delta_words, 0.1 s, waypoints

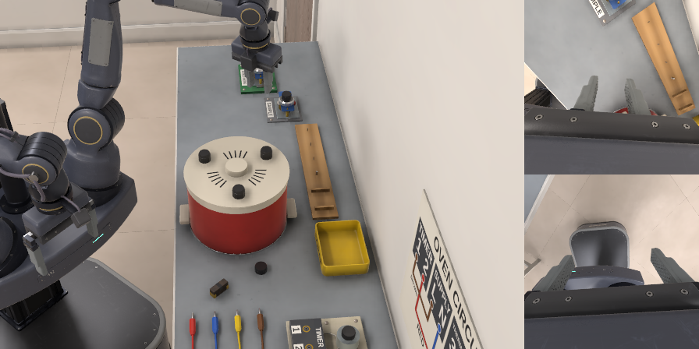R -363 981 865, 0 100 0, -63 0 -78, 110. L -7 976 1382, 6 99 10, 85 0 -53, 38. Base. Camera 1164, 0 68 74, 100 0 0

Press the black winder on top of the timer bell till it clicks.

R right 0 tipaway 0 L up 16 near 53 ccw 1 B500500500
